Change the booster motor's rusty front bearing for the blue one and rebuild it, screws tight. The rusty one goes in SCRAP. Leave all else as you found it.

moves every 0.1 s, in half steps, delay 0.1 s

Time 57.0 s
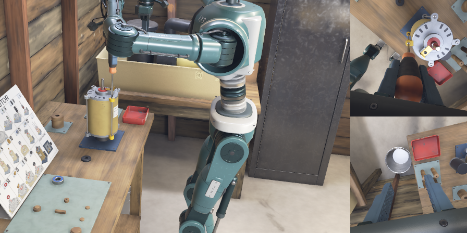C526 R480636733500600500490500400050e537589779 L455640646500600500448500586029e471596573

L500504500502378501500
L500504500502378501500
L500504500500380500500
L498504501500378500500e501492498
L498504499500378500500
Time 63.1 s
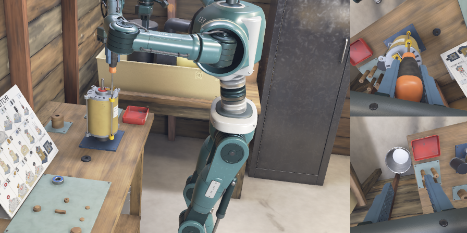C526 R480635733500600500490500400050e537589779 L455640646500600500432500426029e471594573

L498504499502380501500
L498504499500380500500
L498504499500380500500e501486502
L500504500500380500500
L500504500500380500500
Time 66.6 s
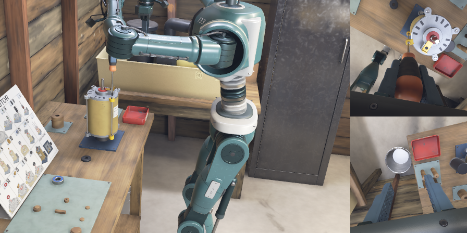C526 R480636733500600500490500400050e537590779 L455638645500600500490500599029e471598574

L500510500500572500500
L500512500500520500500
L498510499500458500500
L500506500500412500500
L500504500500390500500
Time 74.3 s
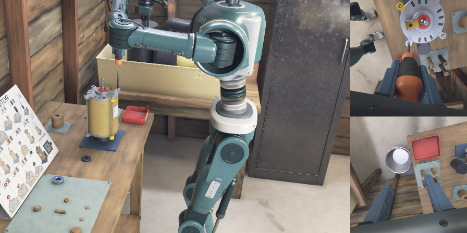C526 R480636733500600500490500400050e537590779 L458641670500600500409500542029e469597597

L500504500500376500500
L500504500502376501500e500494500
L500504500502378501500
L500504500500378500500
L498504499501378498500
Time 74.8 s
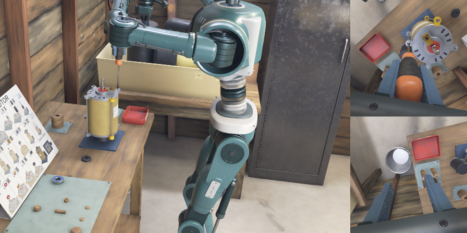C526 R480636733500600500490500400050e537590779 L458641670500600500422500438029e469596597

L498504499500376500500e501496498
L500504500502376501500
L500504500500378500500
L498504499500376500500e501494498
L498504499500376500500
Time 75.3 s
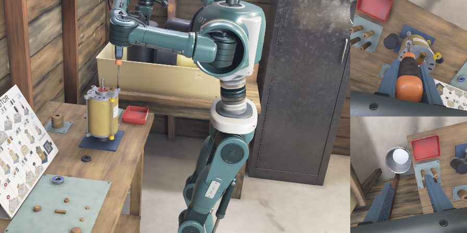C526 R480636733500600500490500400050e537590779 L458641670500600500521500402029e469596597

L500506500500376500500
L500506500500386500500e501496496
L500506500500428500500
L500506500500472500500
L500506500500494500500
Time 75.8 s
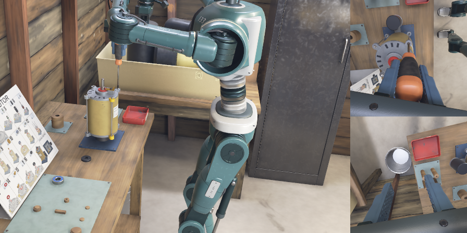C526 R480636733500600500490500400050e537590779 L458641670500600500592500462029e469594597

hold
hold
L500494500
L501486498500508500500
L501484498500548500500
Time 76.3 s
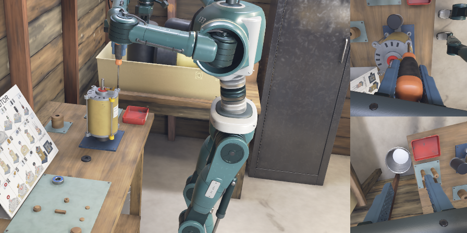C526 R480636733500600500490500400050e537590779 L458641670500600500593500464029e469594597

L500492500500592500500
L499498502498616499500e500504500
L500500500498620499500
L500500500498620499500
L500500500500618500500e500504500
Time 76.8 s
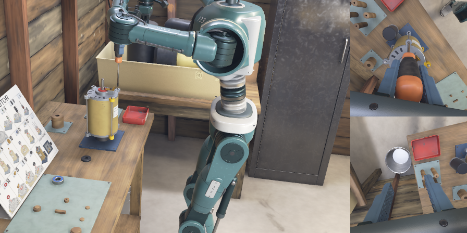C526 R480636733500600500490500400050e537589779 L458639670500600500542500409029e469594597

L500500500500618500500
L500500500500620500500
L500500500500620500500
L500500500499618502500e499500502
L500500500499620502500
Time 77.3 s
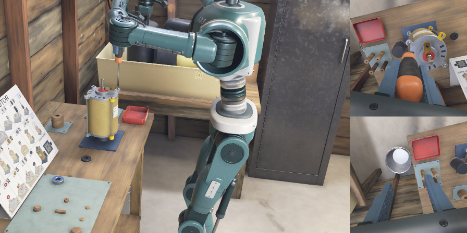C526 R480636733500600500490500400050e537590779 L458639670500600500439500420029e469596597

L500498500498620499500
L500500500498620499500
L500500500500618500500e500500500
L500500500500620500500
L500500500499620502500
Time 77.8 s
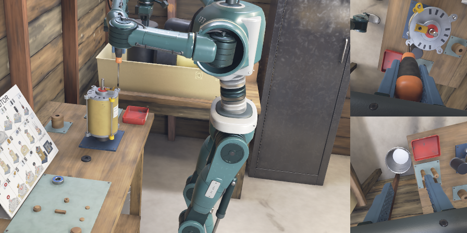C526 R480636733500600500490500400050e537590779 L458639670501600500401501517029e469597597

L500500500499618502500
L500502500500618500500e499502502
L500502500498620499500
L500502500500620500500
L500502500500620500500e500498500
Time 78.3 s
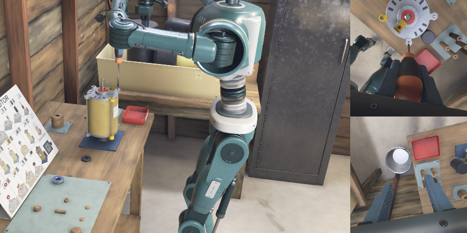C526 R480636733500600500490500400050e537589779 L458639670500600500469501595029e469598598

L500504500500610500500
L500508500499570502500
L500512500500520500500
L500510500500456500500
L500504500500408500500
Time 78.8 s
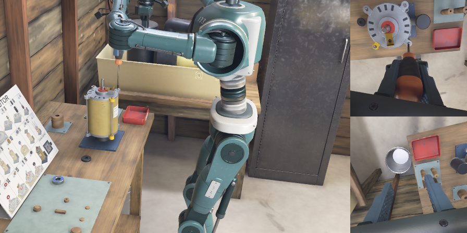C526 R480636733500600500490500400050e537590779 L458641670500600500540500591029e469599598

L500504500500384500500
L500504500501380498500e500496500
L500504500502380501500
L500504500502378501500
L500504500500378500500
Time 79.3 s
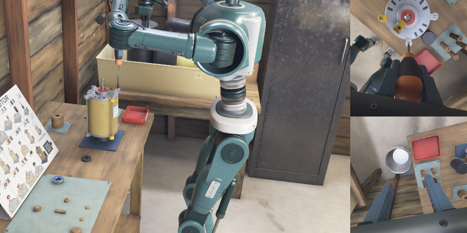C526 R480636733500600500490500400050e537590779 L458641670500600500449500586029e469598597

L498504499501378498500
L500504500500378500500e500498500
L500504500502378501500
L500504500502378501500
L498504499501378498500e500496500
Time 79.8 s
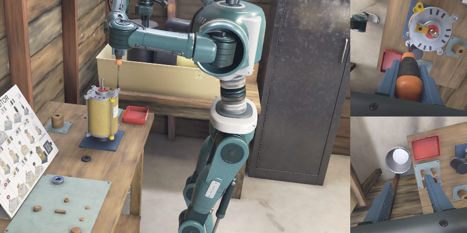C526 R480636733500600500490500400050e537590779 L458641670500600500400500494029e469598597

L498504499501378498500
L500504500500378500500
L500504500500380500500
L500504500500380500500e501496498
L500504500500378500500
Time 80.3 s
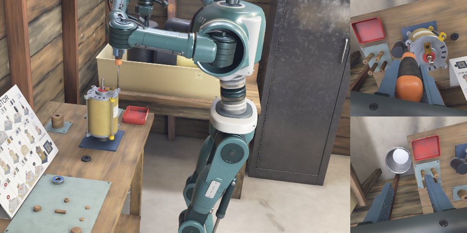C526 R480636733500600500490500400050e537590779 L458641670500600500458500409029e469598597

L500506500500378500500
L500506500500378500500e501496498
L500506500500378500500
L500506500500378500500
L500506500500386500500
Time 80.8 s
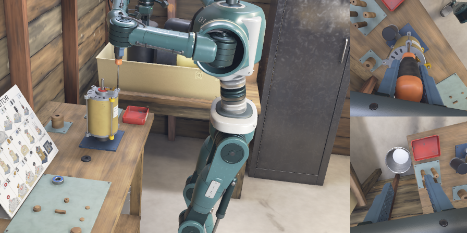C526 R480636733500600500490500400050e537590779 L458641670500600500561500421029e469596597

L499506498500426500500
hold
L500506500500494500500
L500506500
hold
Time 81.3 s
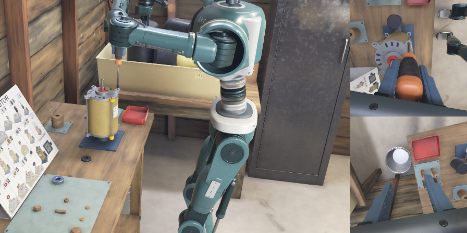C526 R480636733500600500490500400050e537590779 L458641670500600500593500464029e469596597

L500504500
L500494500
L500486500500506500500
L500486500500548500500e501488502
L500492500500592500500e501494498
L500498500500614500500e499500502
L500500500500618500500
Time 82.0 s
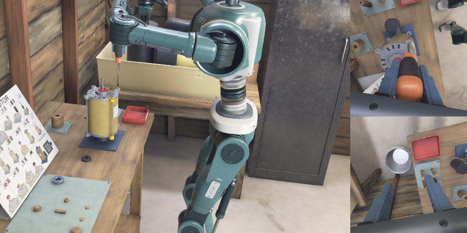C526 R480636733500600500490500400050e537590779 L458639670500600500576500435029e469595597

L500502500498620499500
L500500500498620501500
L500498500499618502500e499500502
L500498500500620500500
L501500498498620499500
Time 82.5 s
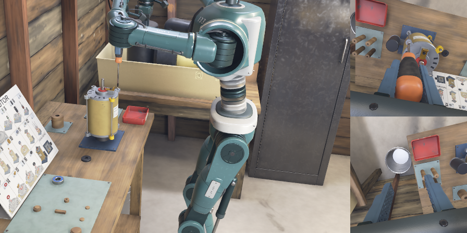C526 R480636733500600500490500400050e537590779 L458639670500600500479500402029e469596597

L500500500498620499500
L500500500500620500500e500498500
L500500500500618500500
L500500500499618502500
L500500500499620502500
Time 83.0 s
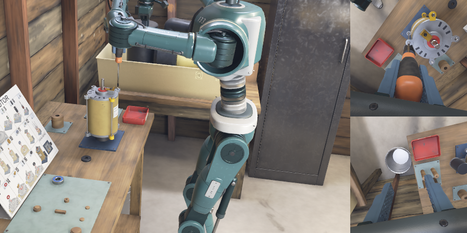C526 R480636733500600500490500400050e537590779 L458639670500600500404500473029e469597597

L500500500498620499500
L500500500498620499500e501500498
L500500500500620500500
L500500500499620502500
L500502500500620500500e500500500
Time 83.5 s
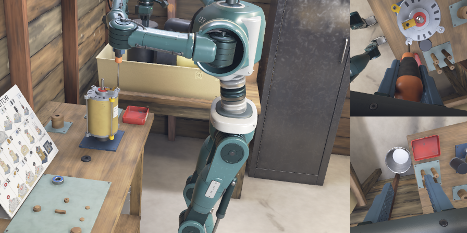C526 R480636733500600500490500400050e537589779 L458639670500600500431500573029e469598598

L500502500500618500500
L498502499500620500500
L500504500499612502500
L500508500499570502500
L500512500500520500500
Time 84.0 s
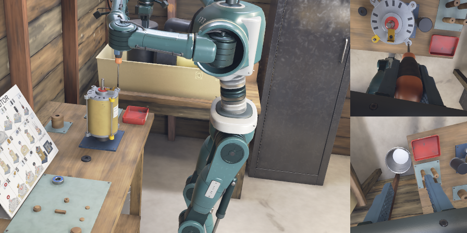C526 R480636733500600500490500400050e537590779 L457639670500600500531500595029e469599598

L500510500501458498500e500498500
L500506500500408500500
L500504500500384500500
L500506500500378500500
L500504500502378501500
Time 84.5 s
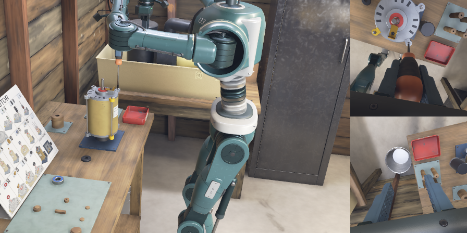C526 R480636733500600500490500400050e537590779 L458641670500600500489500599029e469599598

L500504500502378501500e499500496
L500506500501380498500
L500506500501378498500
L500506500500380500500e501498498
L500504500500380500500
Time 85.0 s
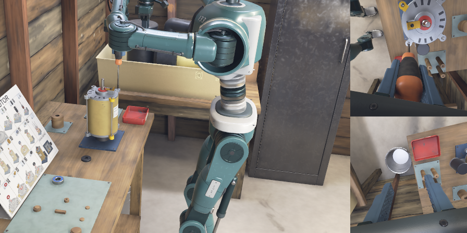C526 R480636733500600500490500400050e537589779 L458641670500600500407500536029e469600597

L500506500501380498500
L500506500502380499500
L500506500502380501500e500496500
L499506502500378500500
L498506501501378498500
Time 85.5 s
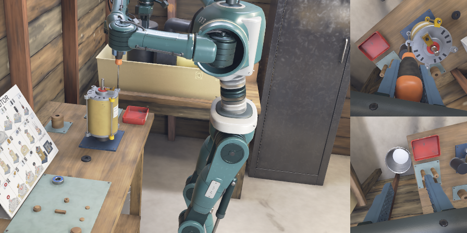C526 R480636733500600500490500400050e537590779 L458641670500600500424500435029e469599597

L498504499502380501500
L500506500502380501500
L500506500502380501500e499496496
L498506499500378500500
L498506499500380500500
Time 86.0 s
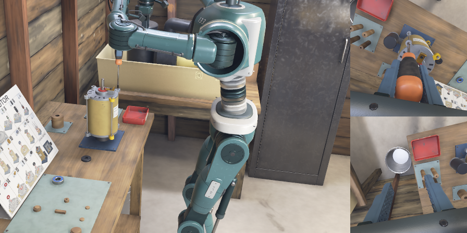C526 R480635733500600500490500400050e537590779 L458640670500600500523500403029e469598597

L498506499500380500500
L500506500500388500500e501500498
L500506500500428500500
L500506500500472500500
hold
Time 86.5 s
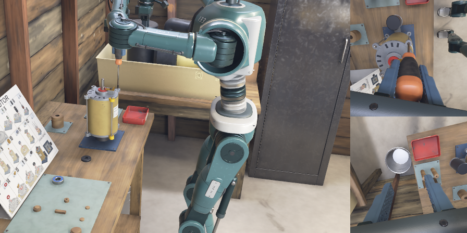C526 R480636733500600500490500400050e537589779 L458640670500600500592500462029e469598597

hold
L500494500
L500486500500508500500
L500486500500548500500
L500492500500592500500
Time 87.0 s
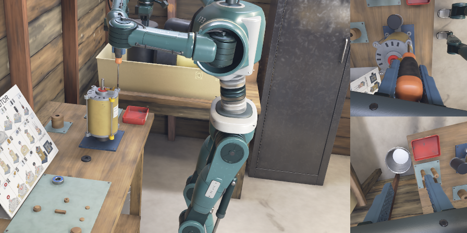C526 R480636733500600500490500400050e537589779 L458639670500600500591500459029e469597597

L500498500500616500500e500498500
L500500500498620501500
L500500500498618501500
L500500500500618500500
L500500500500620500500
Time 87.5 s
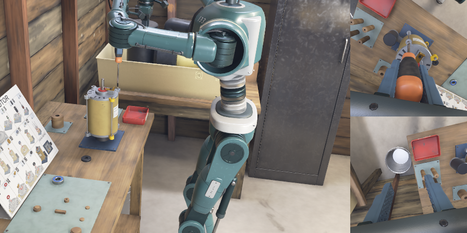C526 R480636733500600500490500400050e537589779 L458638670499600500511500401029e469597598

L500500500498620499500e501500498
L500498500498620499500
L500498500500620500500
L500500500500620500500
L500500500499620502500e501494498
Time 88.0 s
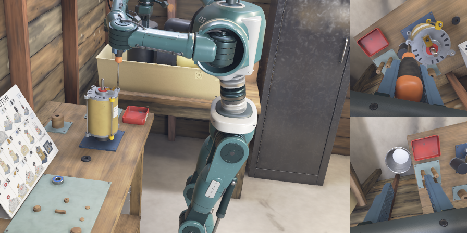C526 R480636733500600500490500400050e537589779 L458638670500600500417501444029e469598598

L500500500499620502500
L500498500498620501500
L500500500498620499500
L500500500500618500500
L500502500500618500500
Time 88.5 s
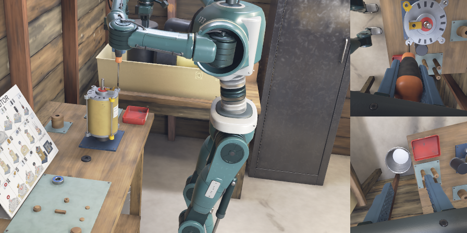C526 R480636733500600500490500400050e537590779 L458638670500600500412500547029e469599598

L500502500499620502500e500498500
L500502500499620502500
L500502500500620500500
L500502500498618499500
L500504500498612499500e501498498
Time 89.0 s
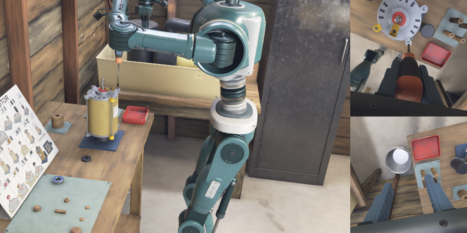C526 R480636733500600500490500400050e537590779 L458639670500600500500500600029e469600598

L500508500500572500500
L500512500500520500500
L500510500500456500500
L500506500500408500500
L500506500500384500500
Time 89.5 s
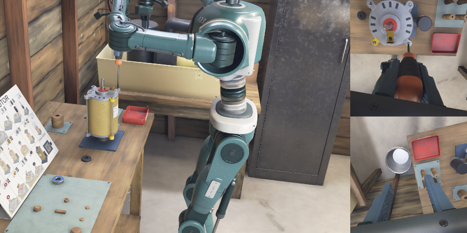C526 R480636733500600500490500400050e537590779 L458640670500600500521500598029e469600598

L500506500500380500500
L500506500502380501500e500500494
L500506500502380501500
L498506499502378499500
L498504499501378498500
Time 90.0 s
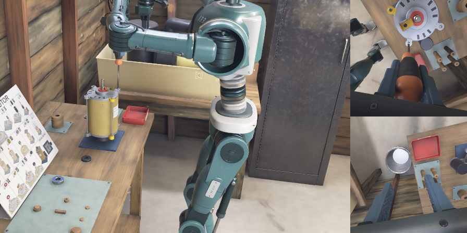C526 R480636733500600500490500400050e537589779 L458640670500600500424500565029e469600598

L499506502501378498500e501496498
L499506502500378500500
L500506500500378500500
L500506500502378501500
L500506500502378501500
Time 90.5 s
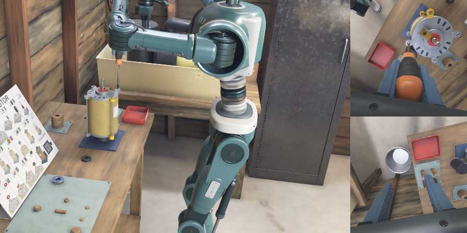C526 R480636733500600500490500400050e537590779 L458640670500600500407500462029e469600598

L500506500500378500500
L498506501500380500500e501496498
L498506499500378500500
L498506499502378501500
L500506500502378501500
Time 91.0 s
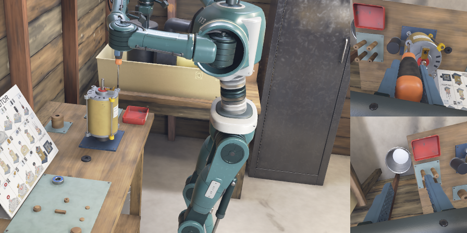C526 R480636733500600500490500400050e537590779 L458640670500600500490500400029e469599598

L498506499500378500500
L500506500500380500500
L500506500500380500500e500496500
L500506500500386500500
L498506499500426500500
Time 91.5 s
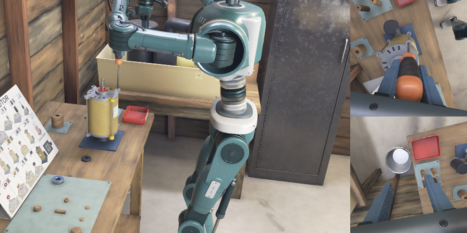C526 R480635733500600500490500400050e537590779 L458640670500600500583500444029e469600598

L498506499500470500500
hold
hold
L500494500
L500486500500508500500e502476494
L500486500500548500500e502468499
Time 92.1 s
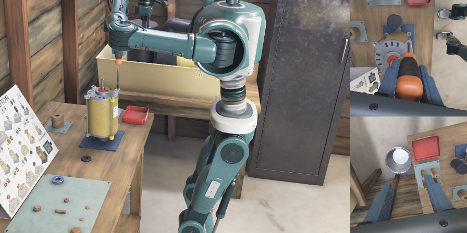C526 R480636733500600500490500400050e537590779 L458640670500600500593500464029e469599598

L501492498500592500500e501482496
L501498498500614500500
L500500500500618500500
L500502500498618501500
L499498502498620501500e501500504
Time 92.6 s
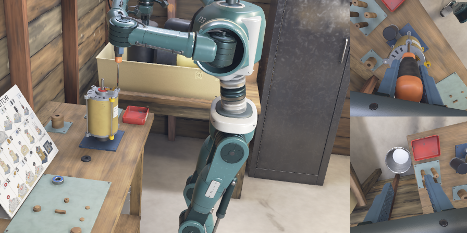C526 R480636733500600500490500400050e537589779 L458638670500600500542500409029e469596597

L500498500500620500500
L500500500500620500500
L500500500500620500500e499500502
L502500501498620499500
L500500500498618501500
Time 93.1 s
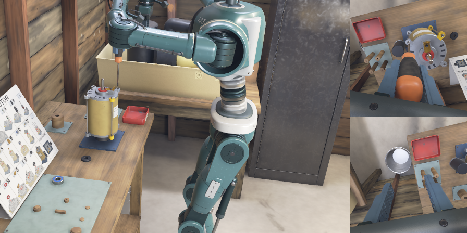C526 R480635733500600500490500400050e537590779 L457638670500600500439500421029e469597597

L500500500499620502500
L500500500500620500500e500500500
L500500500498620499500
L500498500498618499500
L500500500500620500500
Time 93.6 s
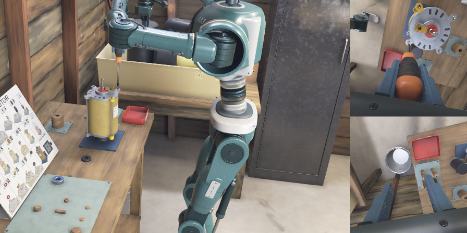C526 R480636733500600500490500400050e537590779 L458638670500600500401500516029e469598598

L500502500500620500500e500498500
L500502500499620502500
L500500500499620502500
L500502500500620500500
L500502500500620500500
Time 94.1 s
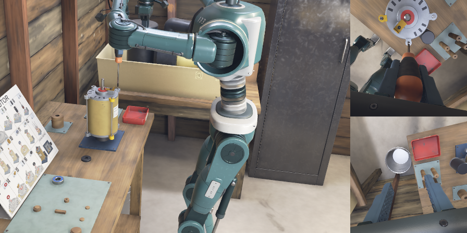C526 R480636733500600500490500400050e537590779 L458639670500600500469500595029e469598598

L500504500500610500500e499498502
L500508500500570500500
L500512500500520500500
L500510500500458500500
L500506500500408500500
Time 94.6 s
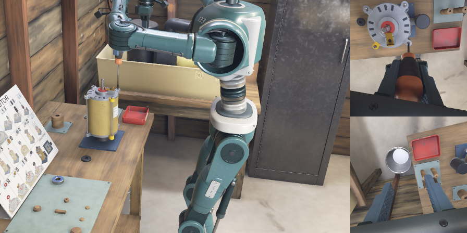C526 R480636733500600500490500400050e537590779 L458640670500600500540500592029e469599598

L500506500500384500500
L500506500500378500500e500502500
L500506500501378498500
L500506500502378499500
L500506500501380498500e500496500
